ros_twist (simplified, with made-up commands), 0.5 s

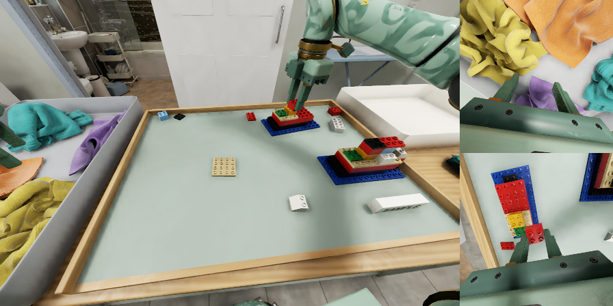R 583 -313 126, 0 1 -100, -100 -7 0, 30. L 560 376 116, 0 0 -100, 91 41 0, 69. Base. Head -14 46. Camera 219 -20 352, 67 -17 -72, -25 -97 0

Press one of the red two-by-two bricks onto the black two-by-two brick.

right_twist: {linear: {x: 0.078, y: -0.218, z: -0.009}, angular: {x: 0.00, y: 0.01, z: -0.07}}
right_gripper: {position: 0.021}
left_twist: {linear: {x: 0.000, y: 0.000, z: 0.000}, angular: {x: 0.00, y: 0.00, z: 0.00}}
left_gripper: {position: 0.069}
cmd_vel: {linear: {x: 0.000, y: 0.000}, angular: {z: 0.000}}
head: {pan: 0.00, tilt: 0.00}
